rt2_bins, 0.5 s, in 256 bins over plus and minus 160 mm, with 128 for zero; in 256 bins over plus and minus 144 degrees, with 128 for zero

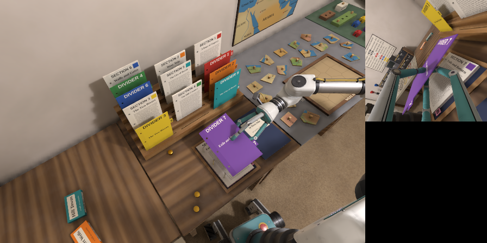R 409 -3 881, -14 95 -27, 14 -25 -96, 0, tips 0 -6 198, 4 3 199, -4 3 199. Base. Camera 125 276 1607, 52 -15 -84, -41 -91 -9

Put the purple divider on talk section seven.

0 125 138 118 128 130 128 216 128 128 128 128 128 128 128 128 128 128 128 128
